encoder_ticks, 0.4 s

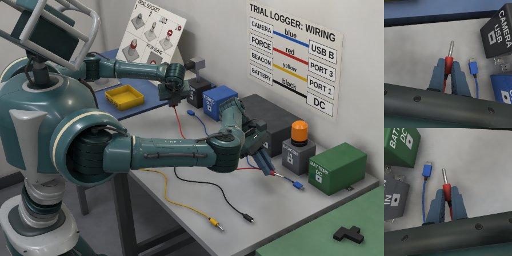R joints 78 24 -90 76 -131 102 121, 574 -227 62, 21 -55 -81, -93 -36 0, 12. L joints 73 37 -82 82 -136 100 111, 572 318 67, 22 55 -81, 93 -36 0, 13. Torso joints 405. Base. Camera -324 -1304 1006, 45 75 -49, 84 -54 -6
2934,2322,1029,2918,560,3212,3420,12,2883,2467,1119,2978,496,3190,3313,13,405,0,0,2048

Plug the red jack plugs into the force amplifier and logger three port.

2955,2337,1014,3002,541,3158,3316,0,2893,2513,1106,3067,483,3107,3185,0,405,0,0,2048
